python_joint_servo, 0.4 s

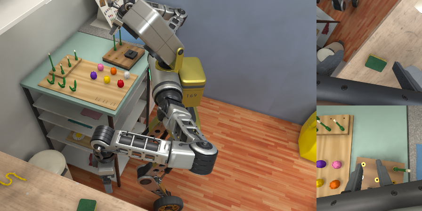R joints 91 122 -71 126 -88 77 18, 287 -504 185, 50 -12 -86, -23 -97 0, 30. L joints 28 114 -15 115 116 -94 17, 291 431 210, 0 0 -100, 0 100 0, 110. Torso joints 392. Base. Camera 211 889 1056, -11 -67 -74, -99 11 5
right.servo_j([1.591, 2.135, -1.243, 2.196, -1.542, 1.338, 0.316])
right.gripper.move(0.030)
left.servo_j([0.496, 1.995, -0.264, 2.006, 2.018, -1.645, 0.293])
left.gripper.move(0.110)
torso.move(0.392)
base.move(0.000, 0.000, 0.000)

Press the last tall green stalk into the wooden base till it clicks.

right.servo_j([1.484, 1.788, -1.161, 2.124, -1.674, 1.383, 0.578])
